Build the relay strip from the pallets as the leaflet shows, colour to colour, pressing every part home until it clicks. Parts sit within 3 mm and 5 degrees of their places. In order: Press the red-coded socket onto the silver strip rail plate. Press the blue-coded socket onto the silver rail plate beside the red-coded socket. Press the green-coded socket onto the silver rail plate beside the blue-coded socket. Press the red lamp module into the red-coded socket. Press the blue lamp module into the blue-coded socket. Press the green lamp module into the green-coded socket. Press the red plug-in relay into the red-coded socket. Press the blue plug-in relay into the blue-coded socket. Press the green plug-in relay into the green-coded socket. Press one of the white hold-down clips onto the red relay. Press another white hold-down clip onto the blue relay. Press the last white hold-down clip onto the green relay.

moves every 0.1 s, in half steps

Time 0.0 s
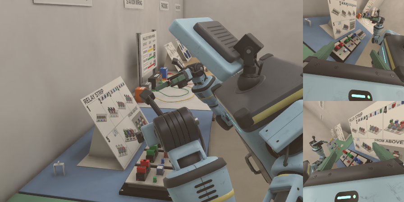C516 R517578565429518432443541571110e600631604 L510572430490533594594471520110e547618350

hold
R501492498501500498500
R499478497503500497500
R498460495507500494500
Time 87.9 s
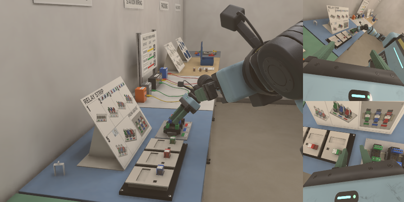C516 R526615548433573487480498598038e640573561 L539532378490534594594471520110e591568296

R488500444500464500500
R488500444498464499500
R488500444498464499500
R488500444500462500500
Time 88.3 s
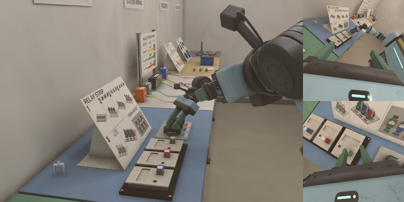C516 R523615535439573469453499588038e633572562 L539532378490534594594471520110e591568296

R490500442500462500500
R490500442500464500500
R490500444500466500500
R490500444501464498500
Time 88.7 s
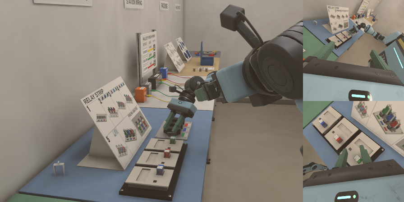C516 R521615522451573453431499572038e624576558 L539532378490534594594471520110e591568296

R492500445501464498500
R491502447500464500500
R491502447500464500500
R491502447500466500500
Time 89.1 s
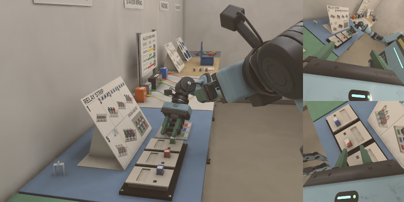C516 R519615510466574441413499549038e613581553 L539532378490534594594471520110e591568296

R492502450500468500500
R492506454500470500500
R493510458501474498500
R496518473501482498500
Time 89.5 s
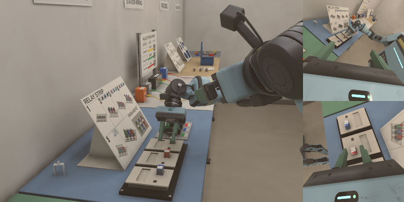C516 R517616499481574435404500528038e603584546 L539532378490534594594471520110e591568296

R497520486500488500500
R500514494
hold
hold
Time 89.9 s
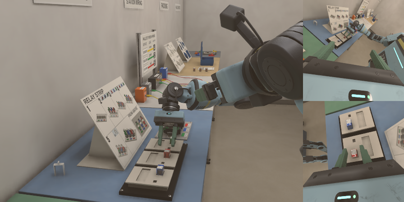C516 R517619497485573434403500523038e601585544 L539532378490534594594471520110e591568296

hold
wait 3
R503510499
R503522499
R503530499
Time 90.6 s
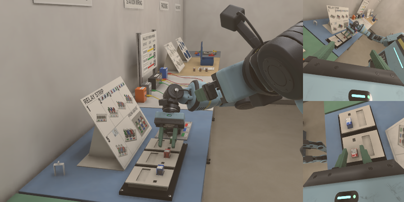C516 R517621497485573434403500523038e602586544 L539532378490534594594471520110e591568296

R503532499
R501530498
R500524500
R500512500
